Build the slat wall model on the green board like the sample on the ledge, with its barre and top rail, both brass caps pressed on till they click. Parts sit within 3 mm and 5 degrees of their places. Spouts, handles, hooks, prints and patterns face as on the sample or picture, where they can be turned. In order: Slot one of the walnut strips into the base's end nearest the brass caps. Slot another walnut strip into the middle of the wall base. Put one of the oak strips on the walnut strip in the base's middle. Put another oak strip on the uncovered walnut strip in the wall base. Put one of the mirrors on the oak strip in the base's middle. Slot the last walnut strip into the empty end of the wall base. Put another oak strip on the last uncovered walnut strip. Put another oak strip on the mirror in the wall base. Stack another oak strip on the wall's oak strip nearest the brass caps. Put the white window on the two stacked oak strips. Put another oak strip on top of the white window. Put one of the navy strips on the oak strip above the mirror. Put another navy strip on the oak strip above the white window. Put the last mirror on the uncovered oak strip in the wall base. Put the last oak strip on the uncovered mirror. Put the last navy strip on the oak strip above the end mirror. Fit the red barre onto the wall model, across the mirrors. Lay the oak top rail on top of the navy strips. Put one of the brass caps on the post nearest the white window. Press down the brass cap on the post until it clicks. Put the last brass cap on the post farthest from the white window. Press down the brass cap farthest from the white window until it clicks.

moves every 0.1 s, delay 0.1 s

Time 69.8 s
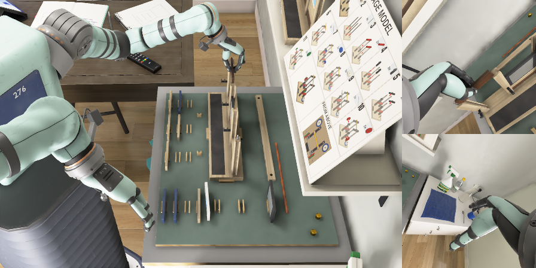C549 R465661348500600500585500447081t513490603i518589604m503590605e392607307 L524724514499600494400499500003t513469604i518453605m503453604e432704519

L498505497505500500500
L498502498
L499500499501500500500
hold
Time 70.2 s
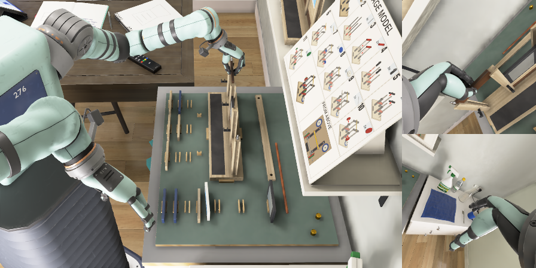C549 R465661348500600500585500447081t513490603i518589604m503590605e392607307 L524726514498600498400498500003t512469604i518453605m503453604e432705519

L498498499
L498499499
L499508499501500500500
L499520499e497511490
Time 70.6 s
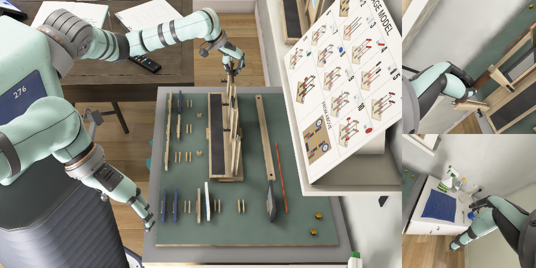C549 R465661348500600500585500447081t513490603i518589604m503590605e392607307 L524728514498600499400498500003t512469604i518453605m503453604e432706518

L498533499502500500500e495516485
L499543499e494517483
L499546499502500500500
L499546499503500499500
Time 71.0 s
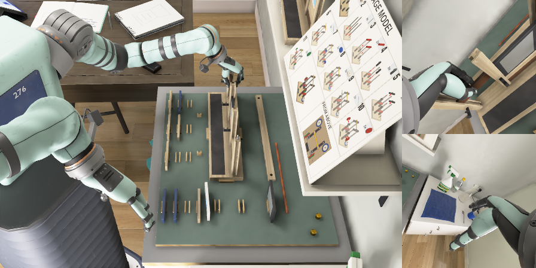C549 R465661348500600500585500447081t513490603i518589604m503590605e392607307 L524746514498600501400498500003t512469604i518453605m503453604e430712511

L499542499503500499500
L498536499
L498522499501500500500
L499508500
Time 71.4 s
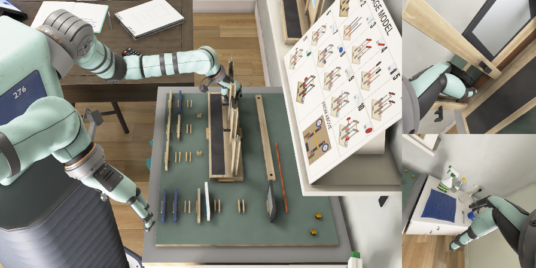C549 R465661348500600500585500447081t513490603i518589604m503590605e392607307 L524761514498600504400498500003t512469604i518453605m503453604e429716507

hold
hold
hold
L499499500t501491497i499508497m500502500
Lt500497499i500503499m500501500
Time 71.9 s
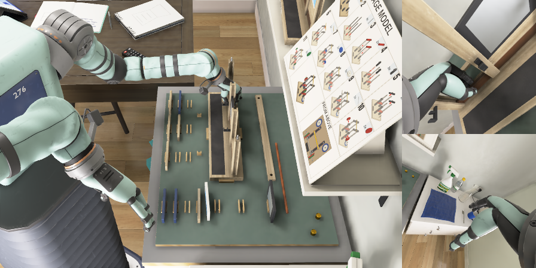C549 R465661348500600500585500447081t513490603i518589604m503590605e392607307 L524762514498600504400498500003t512469604i518453605m503453604e429716507

Lt500501500i500499500m500499500
Lt500501500i500498500
L499497500t500502500i500498500m500498500
L498494500t500502500i500497500m500497500
